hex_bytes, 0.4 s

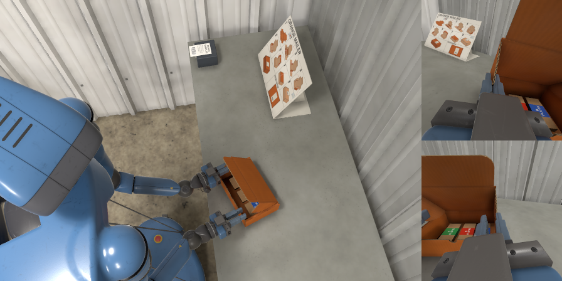R 30 1478 452, 88 5 47, 47 -18 -87, 20. L -9 1503 678, 88 2 47, 47 -3 -88, 6. Base. Camera 2404, -6 88 47, 100 6 0

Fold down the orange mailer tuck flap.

A707887288B174F36BA59800800800800800800FFF800800800
